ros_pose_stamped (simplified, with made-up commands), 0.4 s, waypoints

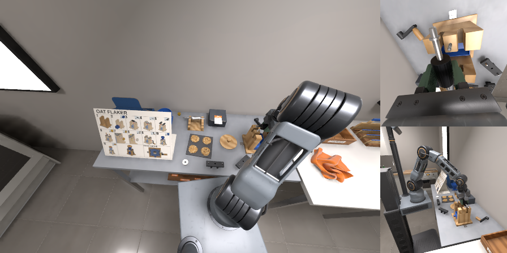R 398 -326 176, 17 -3 -99, -97 19 -17, 34. Base. Head -7 52. Camera 15 157 738, 61 -7 -79, -12 -99 0
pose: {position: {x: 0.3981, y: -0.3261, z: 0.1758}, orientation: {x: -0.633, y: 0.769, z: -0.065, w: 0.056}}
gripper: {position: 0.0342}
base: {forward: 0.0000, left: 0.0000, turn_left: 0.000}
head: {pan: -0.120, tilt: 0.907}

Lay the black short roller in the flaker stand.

pose: {position: {x: 0.3980, y: -0.3239, z: 0.1468}, orientation: {x: -0.636, y: 0.767, z: -0.068, w: 0.054}}
gripper: {position: 0.0000}
